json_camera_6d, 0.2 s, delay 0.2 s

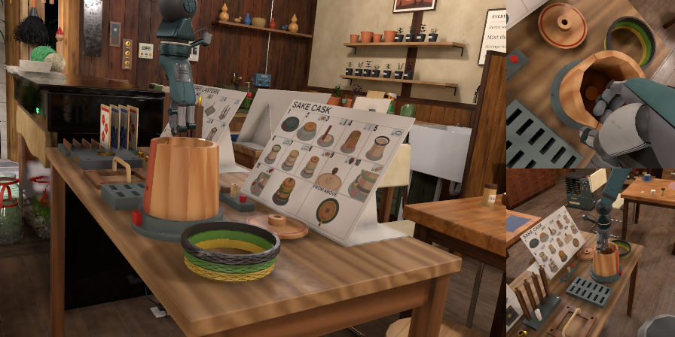R -177 -104 983, -40 65 65, 38 76 -53, 11, tips 18 51 120, 23 76 98, 5 78 104. Base. Camera 323, 9 -98 -20
{"arm": {"position": [-0.177, -0.104, 0.983], "rotation": [0.833, -0.034, 0.552, 0.380, 0.761, -0.526], "gripper": 0.011, "thumb": [0.018, 0.051, 0.120], "index": [0.023, 0.076, 0.098], "middle": [0.005, 0.078, 0.104]}, "base": [0.000, 0.000, 0.000]}

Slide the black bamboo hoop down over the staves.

{"arm": {"position": [-0.175, -0.120, 0.979], "rotation": [0.833, -0.033, 0.553, 0.380, 0.760, -0.527], "gripper": 0.011, "thumb": [0.018, 0.051, 0.120], "index": [0.023, 0.076, 0.098], "middle": [0.005, 0.079, 0.104]}, "base": [0.000, 0.000, 0.000]}
